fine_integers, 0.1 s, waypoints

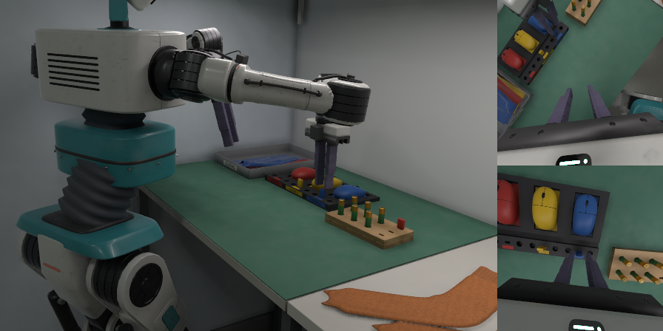R 433 -368 64, 0 -1 -100, -42 -91 1, 28. L 286 -164 177, 8 -25 -97, -94 -34 1, 39. Base. Camera -759 -920 474, 80 53 -27, 56 -83 2
43320,-36774,6364,30591,-6786,-4,2836,28571,-16370,17675,24272,-17079,3177,3923,0,0,0

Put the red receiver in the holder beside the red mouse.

42982,-37573,7741,30642,-6783,58,2836,28601,-16374,17667,24272,-17077,3181,3923,-18,0,-2
